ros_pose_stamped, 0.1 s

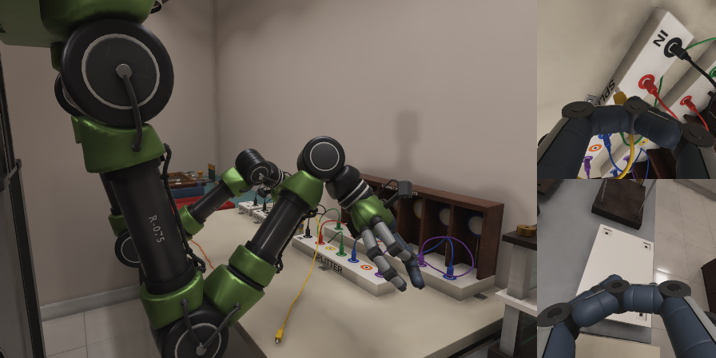R 445 -390 176, -9 -82 -57, -90 -17 40, 0, tips 0 -11 146, 12 -22 97, -12 25 146. L 586 110 99, 43 -7 -90, 82 44 36, 0, tips 0 8 144, 12 21 97, -12 -12 143. Base. Camera 22 -710 419, 48 85 -19, 87 -49 0
right_pose: {position: {x: 0.4452, y: -0.3897, z: 0.1761}, orientation: {x: 0.736, y: -0.493, z: 0.213, w: 0.412}}
right_gripper: {position: 0.0000}
right_thumb: {thumb_x: 0.0000, thumb_y: -0.0114, thumb_z: 0.1456}
right_index: {index_x: 0.0115, index_y: -0.0217, index_z: 0.0972}
right_middle: {middle_x: -0.0115, middle_y: 0.0246, middle_z: 0.1465}
left_pose: {position: {x: 0.5857, y: 0.1098, z: 0.0991}, orientation: {x: 0.521, y: 0.824, z: 0.085, w: 0.206}}
left_gripper: {position: 0.0000}
left_thumb: {thumb_x: 0.0000, thumb_y: 0.0078, thumb_z: 0.1439}
left_index: {index_x: 0.0115, index_y: 0.0215, index_z: 0.0973}
left_middle: {middle_x: -0.0115, middle_y: -0.0122, middle_z: 0.1434}
base: {forward: 0.0000, left: 0.0000, turn_left: 0.000}

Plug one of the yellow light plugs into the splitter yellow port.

right_pose: {position: {x: 0.4454, y: -0.3897, z: 0.1760}, orientation: {x: 0.736, y: -0.493, z: 0.212, w: 0.412}}
right_gripper: {position: 0.0003}
right_thumb: {thumb_x: 0.0000, thumb_y: -0.0111, thumb_z: 0.1455}
right_index: {index_x: 0.0115, index_y: -0.0220, index_z: 0.0973}
right_middle: {middle_x: -0.0115, middle_y: 0.0247, middle_z: 0.1461}
left_pose: {position: {x: 0.6289, y: 0.0761, z: 0.0890}, orientation: {x: 0.470, y: 0.834, z: 0.040, w: 0.287}}
left_thumb: {thumb_x: 0.0000, thumb_y: -0.0072, thumb_z: 0.1368}
left_index: {index_x: 0.0115, index_y: 0.0217, index_z: 0.0978}
left_middle: {middle_x: -0.0115, middle_y: 0.0094, middle_z: 0.1316}
base: {forward: 0.0000, left: 0.0001, turn_left: 0.000}
